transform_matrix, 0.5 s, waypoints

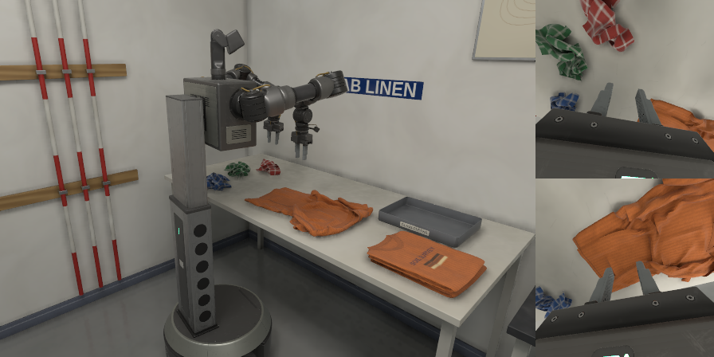R 458 -76 242, 0 0 -100, 7 -100 0, 40. L 529 276 242, 8 15 -99, 41 -91 -11, 41. Base. Camera -686 -1474 736, 53 78 -32, 83 -56 1
right matrix: 0.998 0.070 -0.001 0.458 0.070 -0.998 0.003 -0.076 0.000 -0.003 -1.000 0.242; gripper: 0.040
left matrix: 0.910 0.407 0.080 0.529 0.393 -0.907 0.151 0.276 0.134 -0.106 -0.985 0.242; gripper: 0.041
base: 0.000 0.000 0.000

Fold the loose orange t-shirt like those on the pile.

right matrix: 0.998 0.070 0.000 0.457 0.070 -0.998 0.005 -0.078 0.000 -0.005 -1.000 0.242
left matrix: 0.910 0.408 0.080 0.530 0.393 -0.907 0.152 0.273 0.134 -0.107 -0.985 0.242
base: -0.002 0.000 0.078
